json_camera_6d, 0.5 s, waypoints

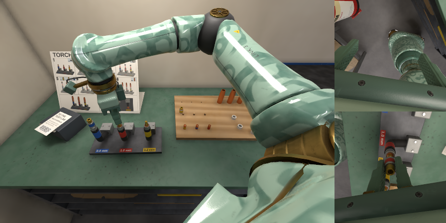R -167 22 457, 2 71 70, -38 -64 67, 18. L -409 186 114, 0 72 69, 77 -45 46, 110. Base. Head -40 44. Camera 512, 0 -72 -69
{"right": {"position": [-0.167, 0.022, 0.457], "rotation": [-0.924, 0.280, -0.262, -0.383, -0.641, 0.665], "gripper": 0.018}, "left": {"position": [-0.409, 0.186, 0.114], "rotation": [-0.644, -0.531, 0.551, 0.765, -0.447, 0.463], "gripper": 0.110}, "base": [0.000, 0.000, 0.000], "head": [-0.698, 0.766]}

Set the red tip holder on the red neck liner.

{"right": {"position": [-0.167, 0.029, 0.464], "rotation": [-0.923, 0.284, -0.258, -0.383, -0.642, 0.664], "gripper": 0.000}, "left": {"position": [-0.408, 0.186, 0.114], "rotation": [-0.644, -0.531, 0.551, 0.765, -0.447, 0.463], "gripper": 0.110}, "base": [0.000, 0.000, 0.000], "head": [-0.698, 0.766]}
